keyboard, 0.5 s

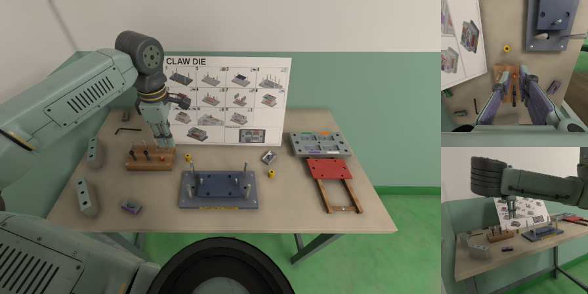R -157 411 390, 1 100 0, 0 0 -100, 17. Base. Head 0 49. Camera 545, 0 76 66, 100 0 0

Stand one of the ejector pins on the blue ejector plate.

> a65 f18 w41
